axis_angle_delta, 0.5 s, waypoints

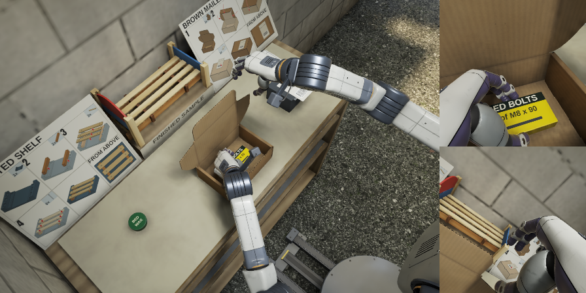R 715 1 357, 38 1 -93, 93 2 38, 54, tips 15 12 124, 24 82 125, 6 81 125, -10 40 66, -22 39 60. L 686 80 57, 1 -56 -83, -100 -2 0, 50, tips 15 -15 124, 23 -79 125, 7 -80 125, -10 -42 56, -22 -42 51. Camera 322 485 1077, 38 -34 -86, -74 -67 -6

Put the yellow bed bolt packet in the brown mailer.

right position: 0.2 0.3 -0.1; gripper: 5.2; thumb: 0.0 0.2 0.0; index: 0.0 -0.2 0.0; middle: 0.0 -0.2 0.0; ring: 0.0 0.0 0.0; little: 0.1 0.0 0.0
left position: 0.0 0.0 -1.0; rotation: 0.01 -0.95 0.31 0.2; gripper: 3.5; thumb: 0.2 -1.7 -0.3; index: 0.0 0.9 -0.1; middle: 0.0 0.9 -0.2; ring: 0.0 0.0 0.0; little: 0.0 0.0 0.0
